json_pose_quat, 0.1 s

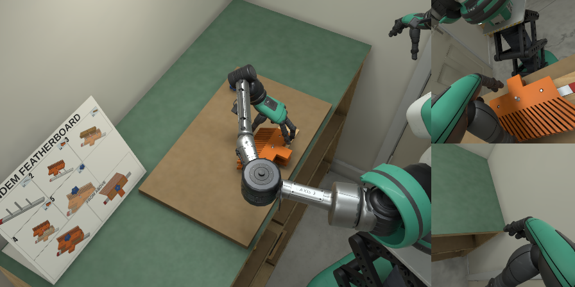R 477 -266 1088, -1 0 -100, 98 -18 -1, 96, tips 15 -12 123, 21 106 124, 4 106 125, -13 107 122, -28 104 102. L 481 230 957, 0 2 -100, 77 64 1, 96, tips 15 12 123, 23 -105 125, 6 -106 125, -10 -40 67, -21 -39 62. Base. Camera -221 853 2109, 52 -32 -79, -52 -85 0
{"right": {"position": [0.477, -0.266, 1.088], "rotation": [0.003, -0.770, -0.638, 0.001], "gripper": 0.096, "thumb": [0.015, -0.012, 0.123], "index": [0.021, 0.106, 0.124], "middle": [0.004, 0.106, 0.125], "ring": [-0.013, 0.107, 0.122], "little": [-0.028, 0.104, 0.102]}, "left": {"position": [0.481, 0.230, 0.957], "rotation": [0.006, -0.424, -0.906, -0.007], "gripper": 0.096, "thumb": [0.015, 0.012, 0.123], "index": [0.023, -0.105, 0.125], "middle": [0.006, -0.106, 0.125], "ring": [-0.010, -0.040, 0.067], "little": [-0.021, -0.039, 0.062]}, "base": [0.000, 0.000, 0.000]}

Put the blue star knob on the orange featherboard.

{"right": {"position": [0.477, -0.266, 1.087]}, "left": {"position": [0.484, 0.229, 0.963], "gripper": 0.087, "thumb": [0.015, 0.001, 0.124], "index": [0.023, -0.098, 0.126], "middle": [0.006, -0.099, 0.125], "ring": [-0.010, -0.040, 0.066], "little": [-0.021, -0.039, 0.060]}}
